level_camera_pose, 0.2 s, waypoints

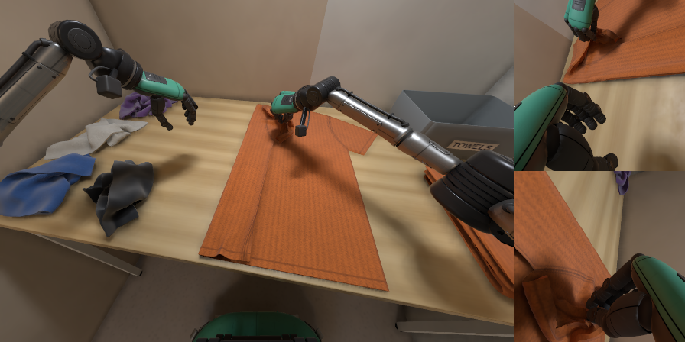R 95 339 560, 18 81 55, -91 -7 40, 0, tips 15 40 125, 22 51 126, 5 49 126, -13 47 122, -28 49 109. L -209 257 409, -9 98 16, -85 0 -52, 40, tips 15 -20 124, 21 -75 126, 4 -74 126, -12 -75 122, -28 -77 109. Base. Head 0 34. Camera 400, 0 74 67, 100 0 0
R524585390518581555409493540000t500500500i500500500m500500500r500500500l500500500 L448564352491598516415500448040t500500500i500500500m500500500r500500500l500500500 B500500500 E500500

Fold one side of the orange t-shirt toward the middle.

R529583392518581555409493540000t506544473i496473486m500487493l500501500
